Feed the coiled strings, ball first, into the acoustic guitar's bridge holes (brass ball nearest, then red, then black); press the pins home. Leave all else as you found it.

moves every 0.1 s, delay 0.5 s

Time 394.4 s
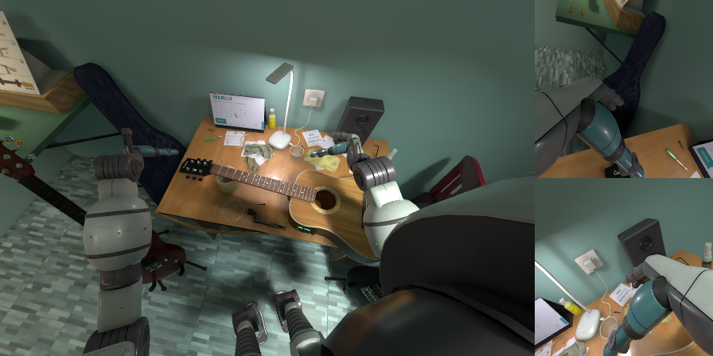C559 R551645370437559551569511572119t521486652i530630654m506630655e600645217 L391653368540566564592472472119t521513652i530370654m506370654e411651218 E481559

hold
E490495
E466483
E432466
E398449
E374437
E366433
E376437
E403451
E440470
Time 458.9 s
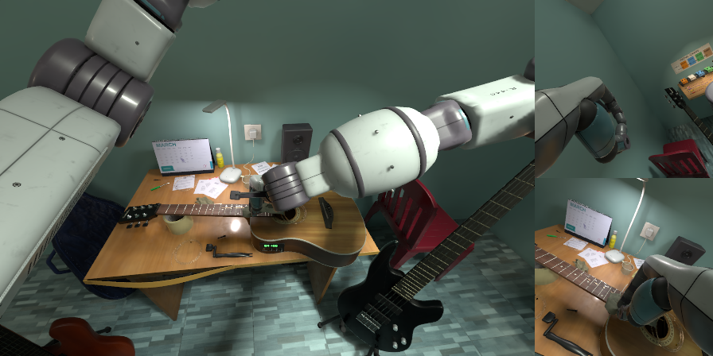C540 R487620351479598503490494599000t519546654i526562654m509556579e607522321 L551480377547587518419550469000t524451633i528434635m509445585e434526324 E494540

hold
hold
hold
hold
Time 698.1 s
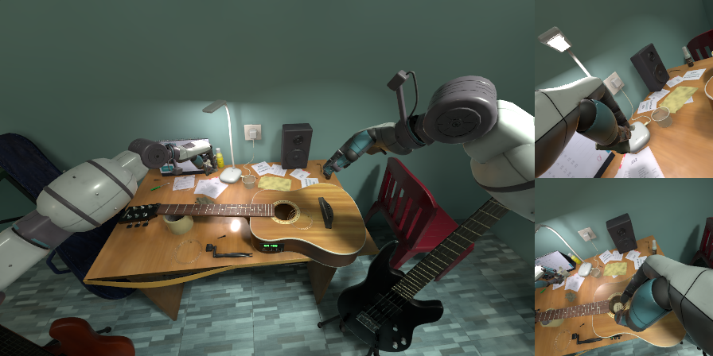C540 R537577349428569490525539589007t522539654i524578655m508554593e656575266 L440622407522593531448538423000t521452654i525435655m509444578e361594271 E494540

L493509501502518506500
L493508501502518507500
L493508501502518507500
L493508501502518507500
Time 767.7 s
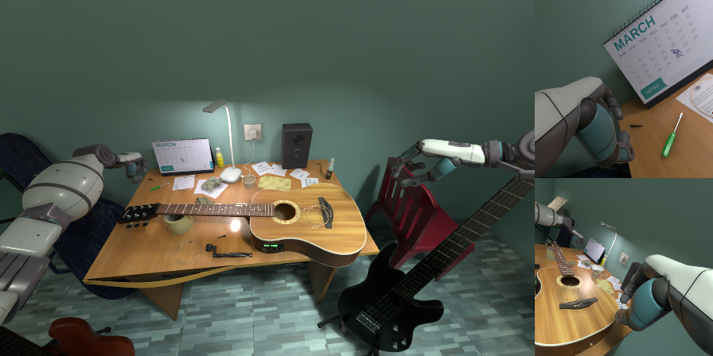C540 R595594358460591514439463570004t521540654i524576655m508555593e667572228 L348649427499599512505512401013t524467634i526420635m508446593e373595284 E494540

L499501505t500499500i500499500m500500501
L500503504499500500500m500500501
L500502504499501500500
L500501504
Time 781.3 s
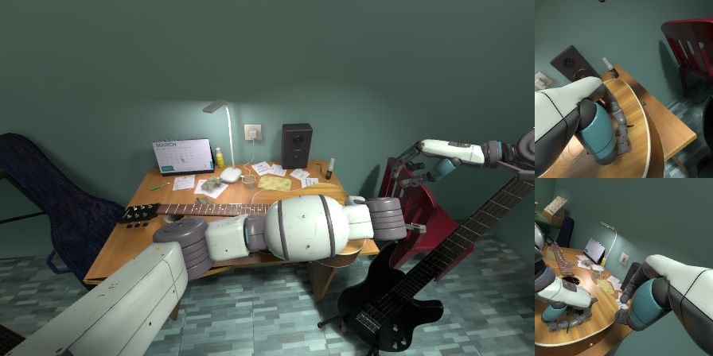C540 R595594358460591514439463570004t521540654i524576655m508555593e667572229 L566640349501600508495509401000t524455633i528434635m509445585e450604308 E494540

Lt500510502i498489501m500500502
Lt500512503i497486501m500500505
Lt501511503i498486501m500500506
Lt500510502i498491500m500500505
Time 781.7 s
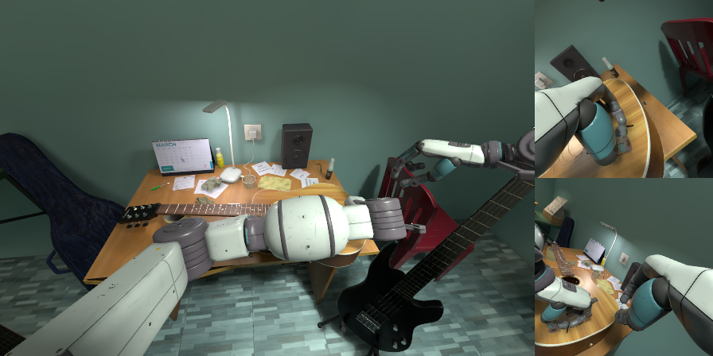C540 R595594358460591514439463570004t521540654i524576655m508555593e667572229 L566640349501600508495508401000t524455632i528434635m509445585e450604308 E494540

Lt500506502i499498500m500500504
Lt500500502i500503500
Lt500500502i501505500
L499502500t500499502
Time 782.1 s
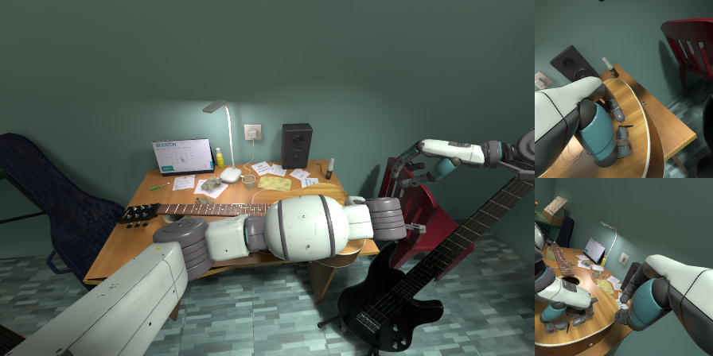C540 R595594358460591514439463570004t521540654i524576655m508555593e667572229 L566640349501600508495508400006t524461632i526423635m509445588e450604308 E494540

L500497500t500498501e498489507
L500490501t500501501m500500499e497477514
L498482501t500499499i500503499m500500496e496468518
L496478500t500499499i500504499e494467516
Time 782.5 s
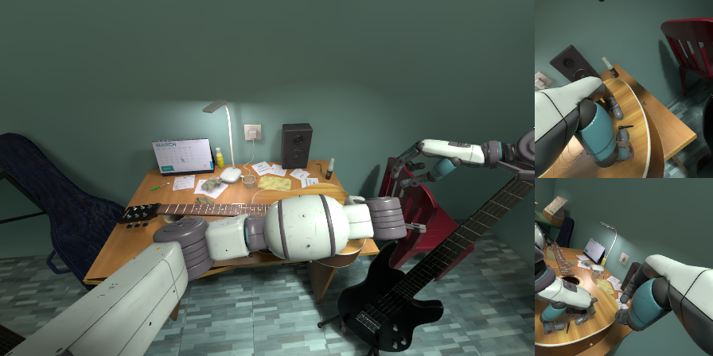C540 R595594358460591514439463570004t521540654i524576655m508555593e667572229 L566640349501600508495508400010t524463632i526419635m509445593e450604308 E494540

L493475500t500499500i499500500m500500501e493473512
L493476500i500498501e493483508
L495484500
hold
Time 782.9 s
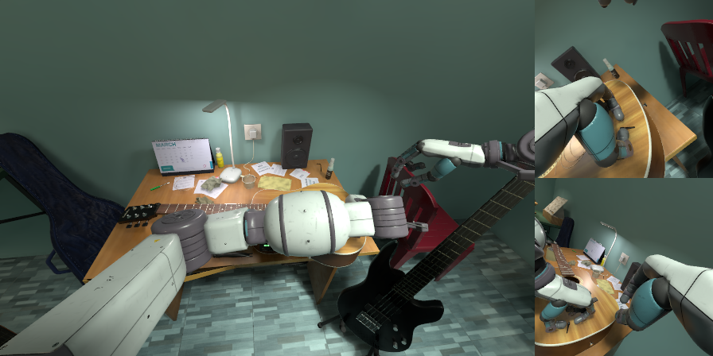C540 R595594358460591514439463570004t521540654i524576655m508555593e667572228 L566637349500600509495509401008t524462633i527422635m509445593e450599310 E494540

hold
hold
L500500500
Re498506500
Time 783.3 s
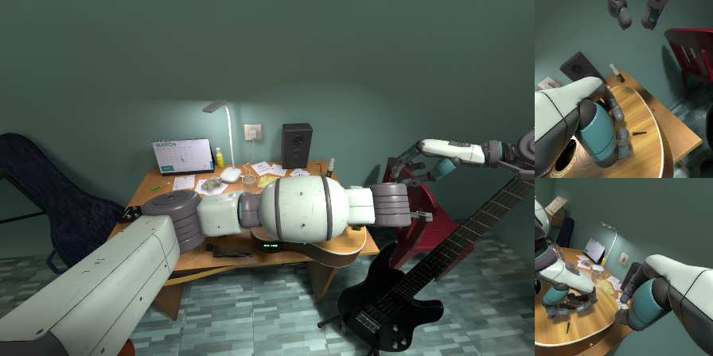C540 R595594358460591514439462570004t521540654i524576655m508555593e667572229 L564629349501600509495509401006t524461633i526423635m509446592e447589316 E494540

R501500500e494519502
Re491529503
Re488535505
Re486536506
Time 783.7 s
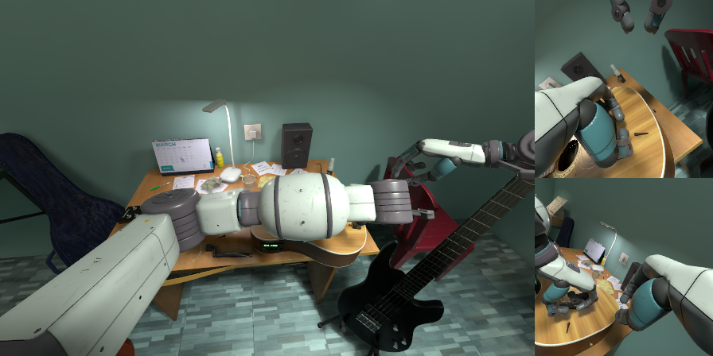C540 R595594358460591514439463570004t521540654i524576655m508555593e667572228 L564627349500600508495508400007t524461633i527422635m509445593e447588316 E494540

Re484537508
R500500499e483536509
Re482535510
Re480534511
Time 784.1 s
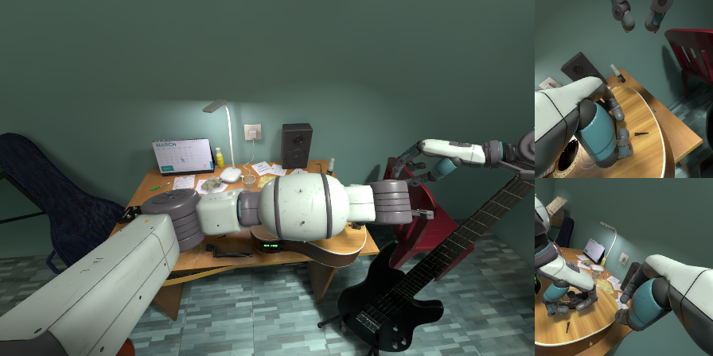C540 R596594358460591514439462570004t521540654i524576655m508555593e665579229 L564628349500600508495508400007t524461633i527422635m509445593e447588316 E494540

R500501500e478534513
Re478532513
Re485521510
hold
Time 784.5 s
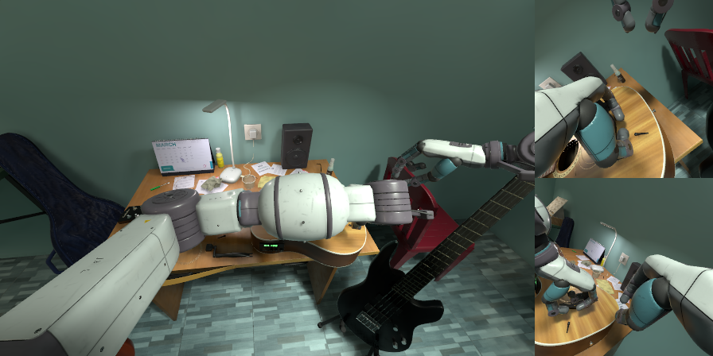C540 R595594358460591514439462570004t521540654i524576655m508555593e659593232 L564627349500600508495508400007t524461633i527422635m509445593e447588316 E494540

hold
hold
hold
Rt500493501i499509502
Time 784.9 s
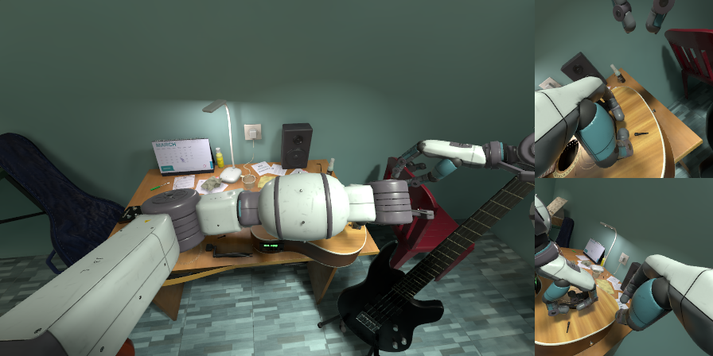C540 R595594358460591514439462570004t521540654i524576655m508555593e650607236 L564627349500600508495508400007t524461633i527422635m509445593e447588316 E494540

Rt499476503i497527503
Rt500459501i498544500
Rt500456498i499539497
Rt501467496i500528495
hold
